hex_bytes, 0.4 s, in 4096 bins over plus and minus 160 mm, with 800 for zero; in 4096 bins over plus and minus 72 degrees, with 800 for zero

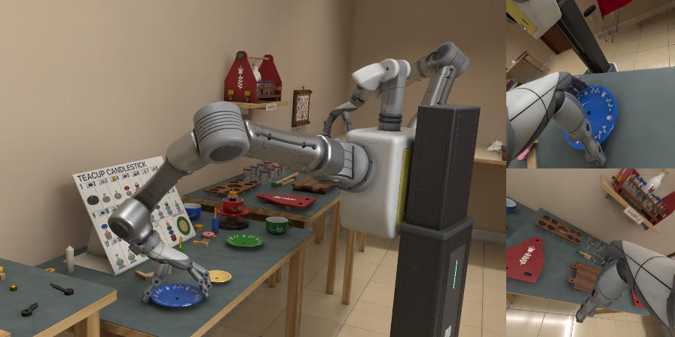R 364 238 2114, 0 100 0, -76 0 65, 104, tips 9 -10 133, 25 112 135, 7 113 135, -11 113 131. L -163 559 1186, 3 100 -1, -94 3 -33, 104, tips 7 25 127, 25 -124 128, 6 -129 126, -11 -125 125. Base. Camera 570, 1 19 98, 100 -5 0

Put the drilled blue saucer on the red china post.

80080080080080080000080080080080080080080080080080080080080080080080080080000080A7AA8128017E37F080080080080183B821800800800
